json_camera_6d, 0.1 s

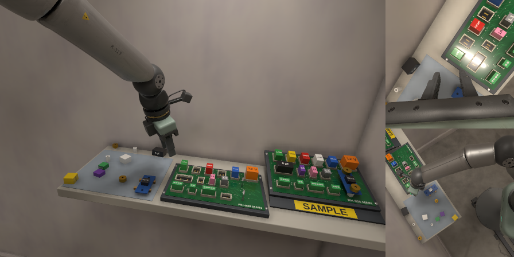R -73 58 668, 15 78 60, 49 47 -73, 37. Base. Camera 401, 6 -93 -37
{"arm": {"position": [-0.073, 0.058, 0.668], "rotation": [0.857, -0.406, 0.318, 0.494, 0.470, -0.732], "gripper": 0.037}, "base": [0.000, 0.000, 0.000]}

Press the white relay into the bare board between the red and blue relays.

{"arm": {"position": [-0.126, 0.046, 0.689], "rotation": [0.971, -0.235, 0.042, 0.145, 0.443, -0.885], "gripper": 0.037}, "base": [0.000, 0.000, 0.000]}
